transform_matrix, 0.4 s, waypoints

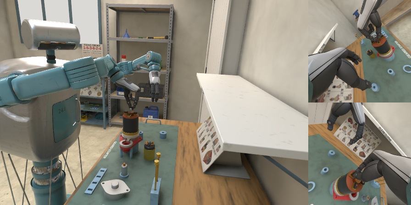R 463 46 1032, 4 0 -100, 100 -4 4, 0, tips 16 38 125, 16 56 126, 7 45 63. L 545 171 1048, 1 0 -100, -34 94 0, 71, tips 16 -4 124, 24 -90 125, 7 -90 125. Base. Camera 689 -817 1327, -13 95 -30, 99 15 4
right matrix: 0.040 0.998 0.043 0.463 0.999 -0.040 -0.002 0.046 0.000 0.043 -0.999 1.032; gripper: 0.000; thumb: 0.016 0.038 0.125; index: 0.016 0.056 0.126; middle: 0.007 0.045 0.063
left matrix: -0.940 -0.340 0.006 0.545 -0.340 0.940 -0.001 0.171 -0.005 -0.003 -1.000 1.048; gripper: 0.071; thumb: 0.016 -0.004 0.124; index: 0.024 -0.090 0.125; middle: 0.007 -0.090 0.125
base: 0.000 0.000 0.000

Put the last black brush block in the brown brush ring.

right matrix: 0.040 0.999 0.029 0.463 0.999 -0.040 0.000 0.044 0.001 0.029 -1.000 1.024; thumb: 0.017 0.047 0.122; index: 0.017 0.046 0.123
left matrix: -0.940 -0.340 0.006 0.544 -0.340 0.940 -0.001 0.171 -0.005 -0.003 -1.000 1.048; thumb: 0.015 -0.004 0.124; index: 0.023 -0.089 0.125; middle: 0.007 -0.091 0.125
